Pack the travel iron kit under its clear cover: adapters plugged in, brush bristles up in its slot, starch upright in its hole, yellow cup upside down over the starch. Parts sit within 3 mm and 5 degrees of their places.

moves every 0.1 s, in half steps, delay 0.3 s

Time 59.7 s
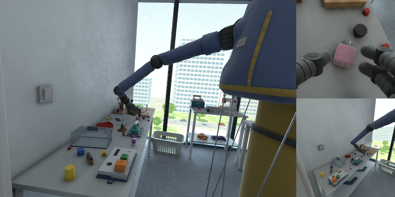C508 R478601613545573551587478455044t500466677i515533678m485533678e520464561

hold
R506498499
hold
hold
hold
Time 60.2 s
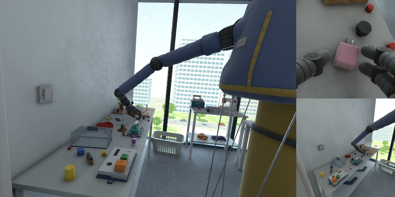C508 R479605615545573551587479455044t500466677i515533678m485533678e520468560

hold
R504494498
R504492498
hold
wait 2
Rt500509500i500491500m500492500
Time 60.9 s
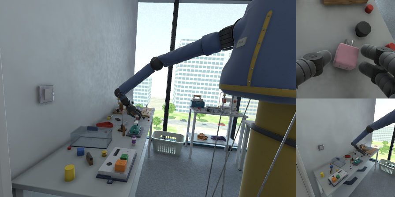C508 R479605615545573551587479455044t500466677i515533678m485533678e521468560

Rt500512500i500488500m500488500
Rt500501500i500499500m500499500
Rt500506498i500496499m500496499
Rt500513495i500492497m500490497
Rt500522492i500483495m500482495
R504490498i500486495m500481494
R504480498i500491497m500478493
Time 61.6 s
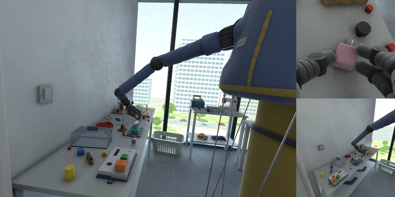C508 R479605615545573551587479455032t500472677i515526678m485527678e521468560

R504466498t500517494i500495499m500476492
R502450497i500498500
R504448498t500516494
R504458498t500514495i500501501m500480494
R504474498t500513495i500502501m500481494
